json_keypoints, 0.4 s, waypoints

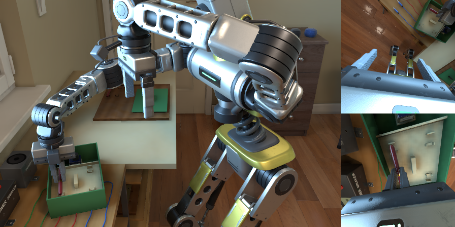R 571 -77 72, 0 0 -100, -99 17 0, 11. L 382 132 368, 0 0 -100, 0 -100 0, 110. Base. Camera 612 793 698, -38 -80 -46, -90 43 -2
{"right": {"points": [571.0, -76.6, 191.6, 586.2, -79.3, 71.6, 556.1, -74.2, 71.5]}, "left": {"points": [381.6, 131.6, 488.0, 381.8, 66.7, 368.0, 381.6, 196.7, 368.1]}, "base": [0.0, 0.0, 0.000]}

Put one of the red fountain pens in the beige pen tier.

{"right": {"points": [570.9, -77.5, 182.4, 580.9, -79.4, 62.4, 561.2, -75.8, 62.4]}, "base": [-0.2, 0.0, 0.000]}
